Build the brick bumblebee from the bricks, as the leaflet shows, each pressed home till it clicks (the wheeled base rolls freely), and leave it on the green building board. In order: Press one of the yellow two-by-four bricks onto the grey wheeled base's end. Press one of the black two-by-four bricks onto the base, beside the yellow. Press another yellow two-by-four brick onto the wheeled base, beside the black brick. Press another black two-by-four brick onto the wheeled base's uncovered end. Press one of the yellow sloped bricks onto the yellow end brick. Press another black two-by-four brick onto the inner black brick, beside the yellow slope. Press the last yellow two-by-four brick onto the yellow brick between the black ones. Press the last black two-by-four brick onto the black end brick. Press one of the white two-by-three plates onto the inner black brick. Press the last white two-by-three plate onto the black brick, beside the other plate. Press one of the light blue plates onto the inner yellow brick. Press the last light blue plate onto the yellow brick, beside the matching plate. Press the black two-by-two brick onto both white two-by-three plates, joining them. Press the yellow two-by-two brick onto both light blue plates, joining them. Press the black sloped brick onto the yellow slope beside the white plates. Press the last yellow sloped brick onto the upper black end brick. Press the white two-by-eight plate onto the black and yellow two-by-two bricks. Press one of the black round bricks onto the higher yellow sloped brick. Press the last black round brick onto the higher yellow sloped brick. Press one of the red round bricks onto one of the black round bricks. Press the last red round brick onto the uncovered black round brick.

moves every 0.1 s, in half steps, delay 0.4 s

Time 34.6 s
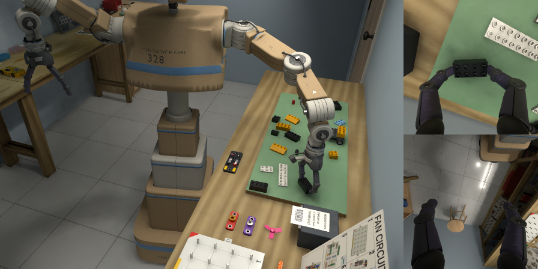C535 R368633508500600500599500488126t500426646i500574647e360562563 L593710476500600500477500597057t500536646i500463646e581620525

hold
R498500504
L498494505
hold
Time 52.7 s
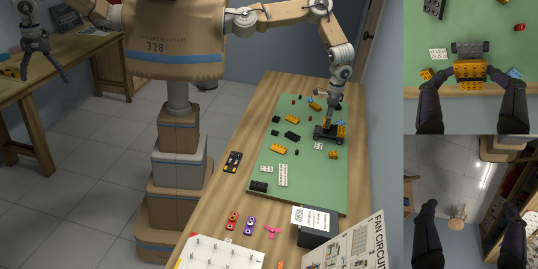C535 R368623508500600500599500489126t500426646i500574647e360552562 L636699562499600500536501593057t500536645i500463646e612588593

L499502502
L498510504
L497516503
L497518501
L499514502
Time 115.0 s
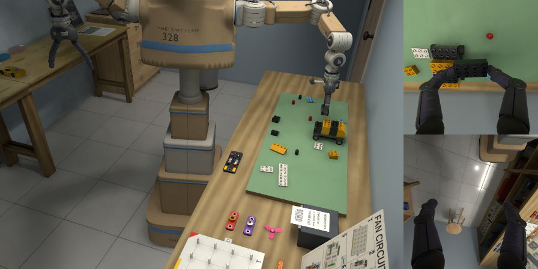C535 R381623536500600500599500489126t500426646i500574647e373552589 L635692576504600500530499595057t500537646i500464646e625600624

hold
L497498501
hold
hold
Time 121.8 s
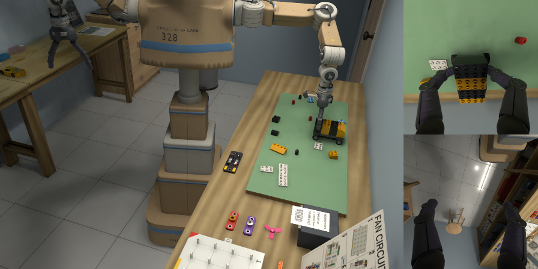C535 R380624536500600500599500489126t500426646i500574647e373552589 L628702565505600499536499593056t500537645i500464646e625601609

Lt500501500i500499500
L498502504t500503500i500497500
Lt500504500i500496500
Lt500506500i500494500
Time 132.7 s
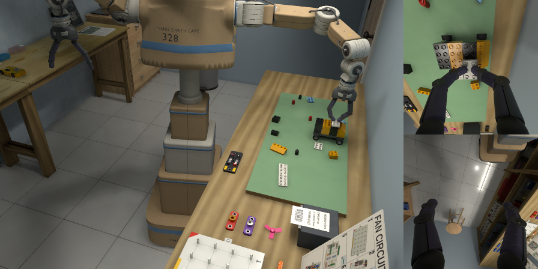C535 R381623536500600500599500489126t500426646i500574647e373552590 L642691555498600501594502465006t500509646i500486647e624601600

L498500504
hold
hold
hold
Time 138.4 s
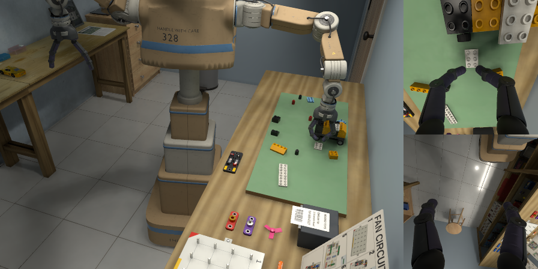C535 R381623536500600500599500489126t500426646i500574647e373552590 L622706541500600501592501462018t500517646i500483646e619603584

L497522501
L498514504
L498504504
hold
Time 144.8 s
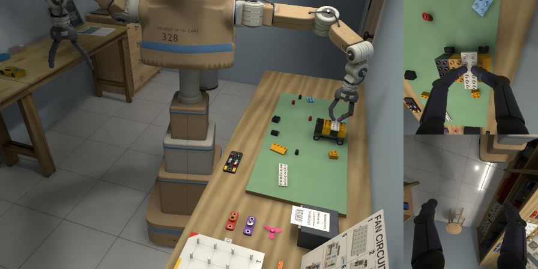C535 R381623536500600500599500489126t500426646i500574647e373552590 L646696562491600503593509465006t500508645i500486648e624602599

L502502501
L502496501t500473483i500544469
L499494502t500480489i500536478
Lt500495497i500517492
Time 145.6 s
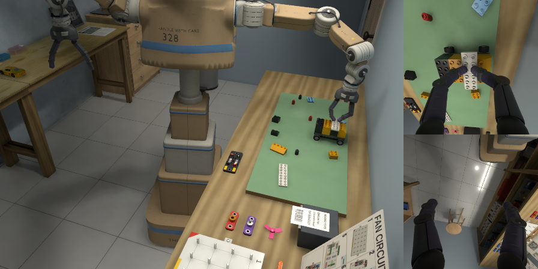C535 R381623536500600500599500490126t500426646i500574647e373552590 L646696562491600503593510465006t500508645i500486648e624602599

Lt500501500
hold
hold
hold
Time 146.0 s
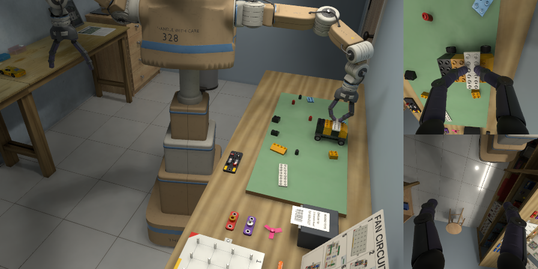C535 R381623536500600500599500489126t500426646i500574647e373552590 L646696562491600503593509465012t500515646i500486646e624602600

hold
L502490505t500500501
L507484514t500502501i500498501
L522486539500496500500t500501500
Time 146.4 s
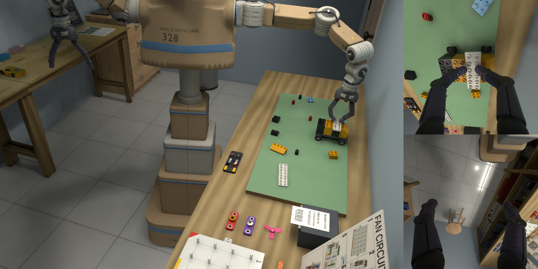C535 R381623536500600500599500490126t500426646i500574647e373552590 L646696562491600503593509465014t500516646i500485646e624602600

L538492566499494497500
L548496588499494497500
L547498600499492497500
L541498608500492496500
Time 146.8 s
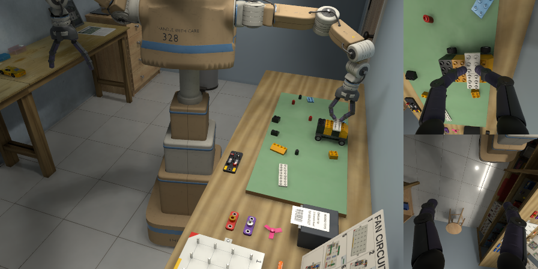C535 R381623536500600500599500490126t500426646i500574647e373552590 L647694563491600503593509465015t500516647i500485646e625602601

L531496611500492496500
L519496614500492496500
L506496617500492496500
L491496617499492497500
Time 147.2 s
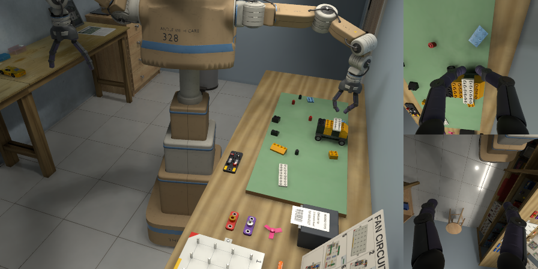C535 R381623536500600500599500489126t500426646i500574647e373552590 L657694581492600502595508470017t500517646i500483647e626602612

L478496617499492497500
L465498611500492496500
L455500609499492497500
L445506602499492497500
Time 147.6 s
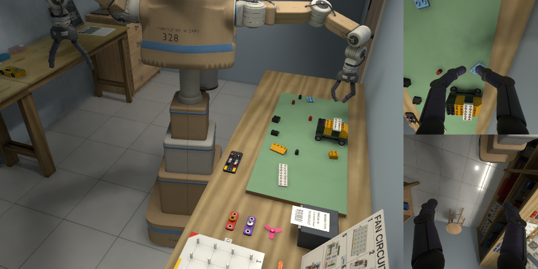C535 R381623536500600500599500489126t500426646i500574647e373552590 L662694605495600501597505476017t500517646i500483647e624601630

L439516595501492498500
L447532575501492498500e456500553
L460546550498494499500e477498527
L476542529e494498508
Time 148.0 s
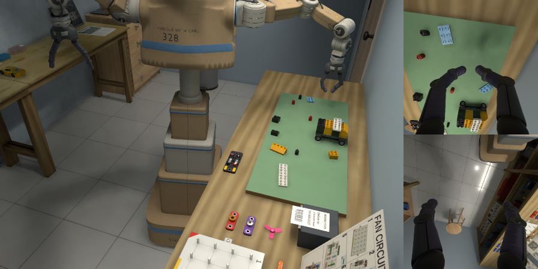C535 R381623536500600500599500489126t500426646i500574647e373552589 L655694630498600500598502482017t500517646i500483647e615598652

L491530511e507498494
L498516504
L499504502
L497498501501500498500
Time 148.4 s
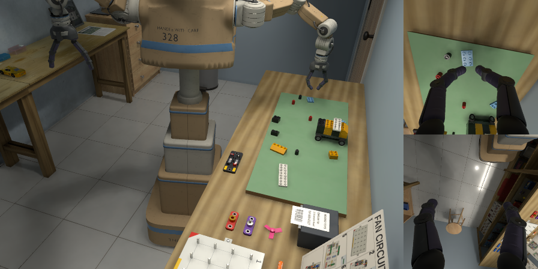C535 R381623536500600500599500489126t500426646i500574647e373552589 L644701646500600500599500487017t500517646i500483647e605598664

L497498501
hold
hold
hold
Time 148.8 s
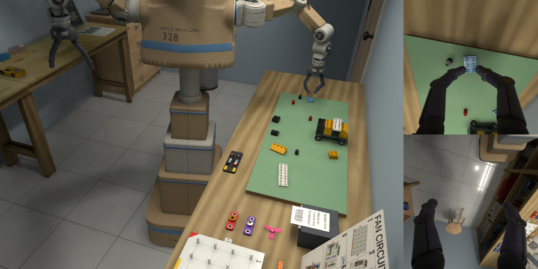C535 R381623536500600500599500490126t500426646i500574647e373552589 L643706647499600500599501487017t500517646i500483647e606598663

hold
L497506501
L498514499500498500500
L498522499
L497528501
L497524501
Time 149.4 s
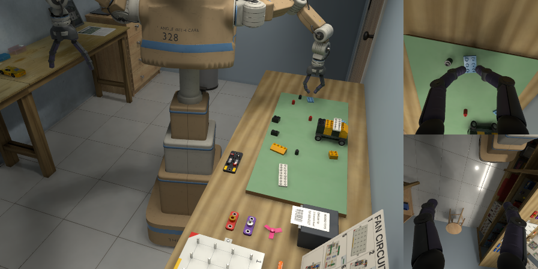C535 R381623536500600500599500489126t500426646i500574647e373552589 L643706647500600500599500487017t500517646i500483647e606598663

L499514502
L499506502
hold
hold
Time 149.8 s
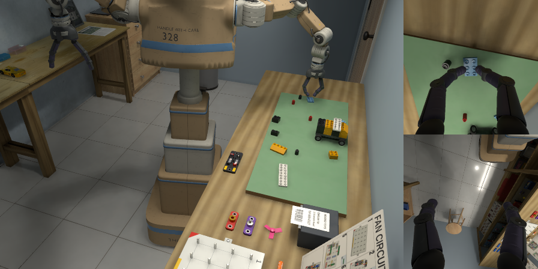C535 R381623536500600500599500489126t500426646i500574647e373552589 L643711647500600500599500488017t500517646i500483647e607602662

Lt500495500i500506500
hold
Lt500495500i500506500
Lt500495500i500506499
Lt500495500i500507499
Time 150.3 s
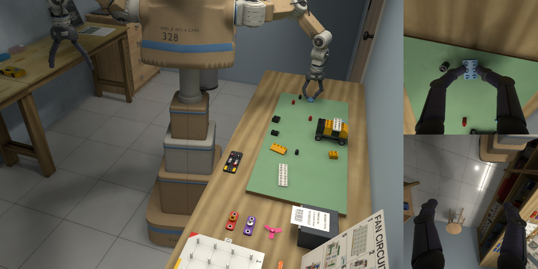C535 R381623536500600500599500489126t500426646i500574647e373552589 L643714647500600500599500488017t500517646i500483647e607604662

Lt500495500i500502499
Lt500494497i500511495
Lt500483490i500527485
Lt500473483i500541473
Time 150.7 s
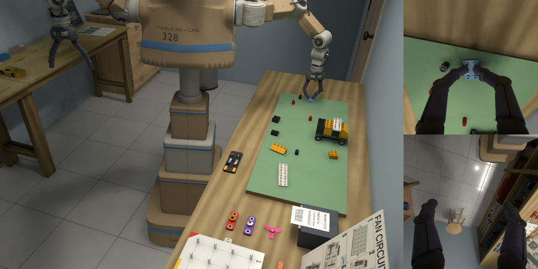C535 R381623536500600500599500489126t500426646i500574647e373552589 L643713647500600500599500488007t500512646i500488647e607604662

Lt500470481i500544468
hold
Lt500475486i500538476
Lt500481490i500530483
Lt500485493i500524488
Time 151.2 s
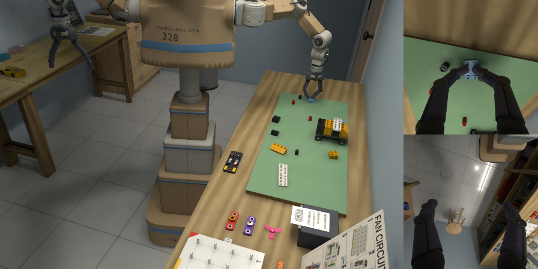C535 R381623536500600500599500489126t500426646i500574647e373552589 L643713647500600500599500488006t500511646i500488647e607604662

hold
L499496502
L499486502
L498470499
L498444490
L497424477500502500500e502432495
L494420449500506500500t500484492i500526487e513420475
L491426419499508502500t500481490i500530483e519430463
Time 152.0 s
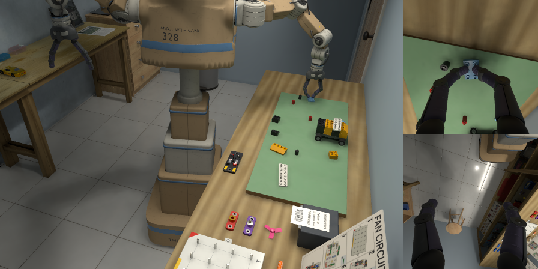C535 R381623536500600500599500489126t500426646i500574647e373552589 L643712647500600500599500488006t500511646i500488648e607603662

L489446398499510502500t500478488i500534480
L488466389499510502500t500475486i500537476
L490480386499508502500t500473483i500540472
L489490383499508502500t500474484i500539473
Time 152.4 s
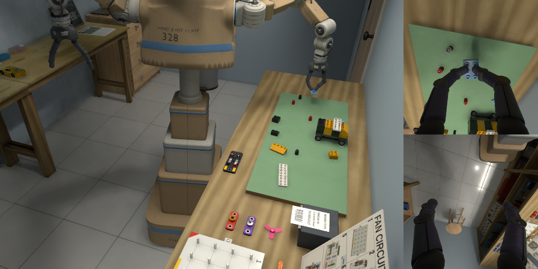C535 R381623536500600500599500489126t500426646i500574647e373552589 L642696638501600501599499485006t500511646i500488648e608590661

L490496381497510501500t500479489i500532481e539522428
L489496383497510501500t500486493i500524488e535528428
L489496383500508500500
L487498387500508500500
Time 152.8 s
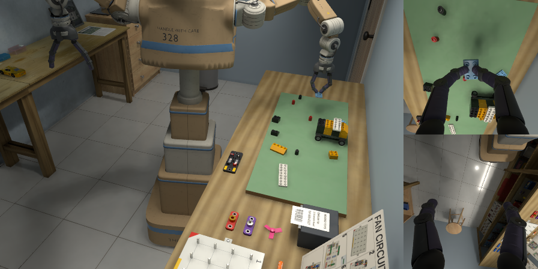C535 R381623536500600500599500489126t500426646i500574647e373552589 L640690614500600501598500479006t500510646i500488648e615584649

L488498385498508499500
L489496388498508499500
L490496397500508500500
L490498414500508500500t500484492i500526486
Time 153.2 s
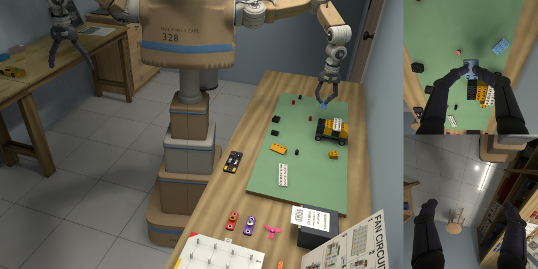C535 R381623536500600500599500490126t500426646i500574647e373552589 L638690588499600501596501472006t500511646i500488648e623589632

L492502444t500485493i500524488
L496506474498502499500
L498504490
L498500499
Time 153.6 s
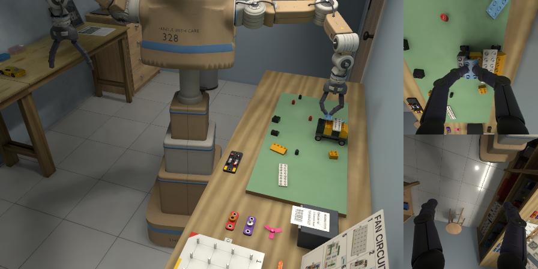C535 R381623536500600500599500490126t500426646i500574647e373552590 L636690563498600500594502466006t500511646i500488648e626596612

hold
hold
hold
L499502502503500499500
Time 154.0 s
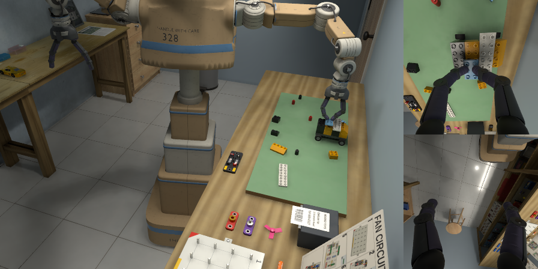C535 R381623536500600500599500490126t500426646i500574647e373552590 L636691557498600500594502465006t500511646i500488648e625599605

L499508502
L499510502502500501500
L499506502
L498502504
L498500504
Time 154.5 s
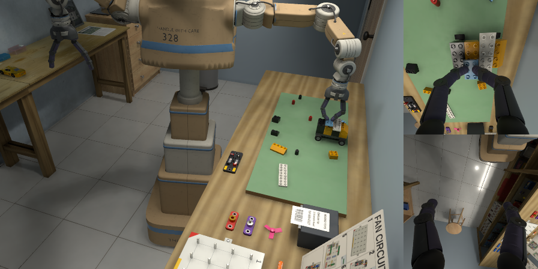C535 R381623536500600500599500489126t500426646i500574647e373552590 L636692557499600501594502465006t500511646i500488648e625599604

hold
hold
hold
hold
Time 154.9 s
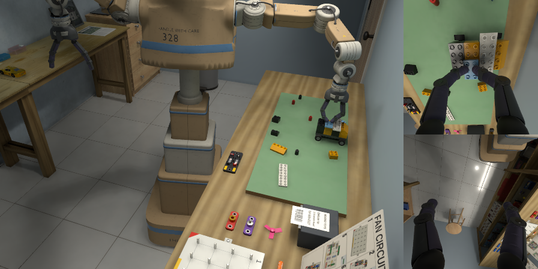C535 R381623536500600500599500490126t500426646i500574647e373552590 L636694557498600502594502465006t500511646i500488648e625600603

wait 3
L499498502
hold
L500498500
L502498501
L499500502
L497500503
L497502503
L498504504
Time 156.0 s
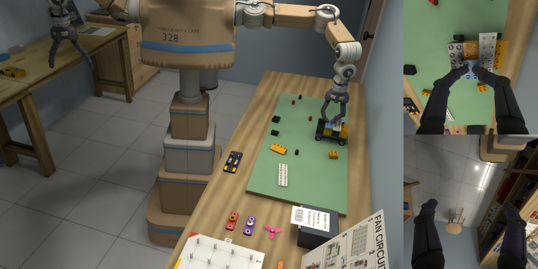C535 R381623536500600500599500489126t500426646i500574647e373552590 L636694557498600502594502465006t500511646i500488648e625600602

L498508504t500484492i500526486
L498512504t500481490i500530483
L499512502t500478488i500534480
L499510502t500475486i500537476
